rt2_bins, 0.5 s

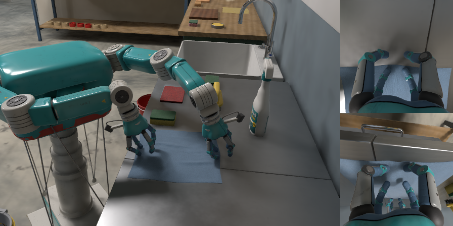R 537 103 19, 22 26 -94, -13 96 24, 44, tips 0 -28 122, 28 0 122, 0 30 123, -30 0 123. L 700 299 18, 24 27 -93, 96 7 26, 43, tips 0 30 123, 30 0 123, 0 -27 122, -27 0 122. Camera 1265 -362 653, -68 53 -50, 60 80 2

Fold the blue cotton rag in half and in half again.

0 127 126 127 128 128 128 197 128 135 128 121 128 128 128 122 128 134 128 128 126 125 127 128 128 128 199 128 122 128 122 128 128 128 136 127 136 128 127
